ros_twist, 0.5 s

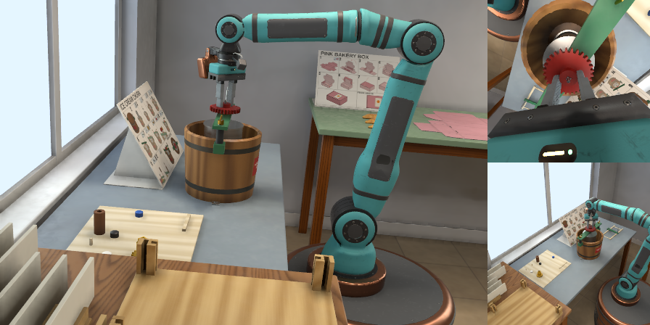R 502 38 289, 1 -1 -100, 61 80 0, 31. Base. Camera 168 1664 645, 15 -94 -31, -98 -18 8

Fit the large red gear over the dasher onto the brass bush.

twist: {linear: {x: -0.001, y: 0.000, z: -0.002}, angular: {x: 0.00, y: 0.01, z: 0.00}}
gripper: {position: 0.049}
cmd_vel: {linear: {x: 0.000, y: 0.000}, angular: {z: 0.000}}
